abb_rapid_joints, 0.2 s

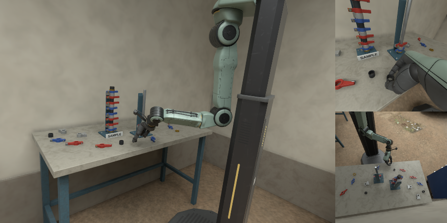R joints -43 -12 107 -44 -79 116, 469 162 793, 43 25 -87, 50 -86 0, 9, tips 20 38 148, 21 78 150, 8 54 76, -13 50 68. Torso joints 684. Base. Camera -264 945 1205, 54 -81 -21, -82 -57 9
MoveAbsJ [-43.5,-12.1,106.7,-43.6,-78.9,116.1], vmax, fine, tool0;
g_MoveTo 8.9;
Set_thumb [19.6,37.6,148.4];
Set_index [20.5,77.6,149.7];
Set_middle [8.3,53.6,76.5];
Set_ring [-13.5,50.5,67.9];
Set_torso [684.1];
Set_base [0.0,0.0,0.0];

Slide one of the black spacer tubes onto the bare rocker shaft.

MoveAbsJ [-43.3,-12.0,112.6,-42.9,-83.0,111.9], vmax, fine, tool0;
g_MoveTo 0.0;
Set_thumb [20.9,51.5,144.2];
Set_index [22.5,64.0,145.8];
Set_middle [8.3,53.6,76.4];
Set_ring [-13.5,50.9,67.5];
